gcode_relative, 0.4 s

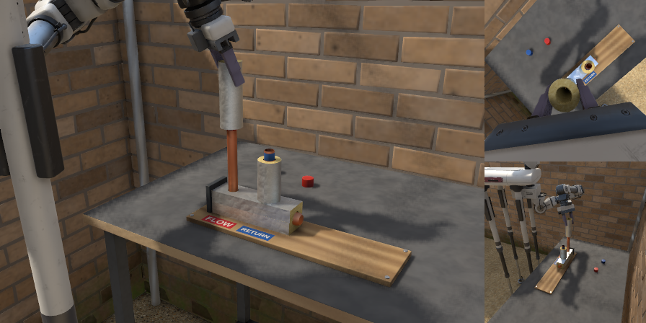R 501 -348 307, 23 -31 -92, -80 -60 0, 43. Base. Camera -423 -567 483, 92 20 -35, 21 -98 -2

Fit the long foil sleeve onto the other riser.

G91 G1 X-0.2 Y0.1 Z-47.4 A0.0 B0.0 C0.0 S38.7
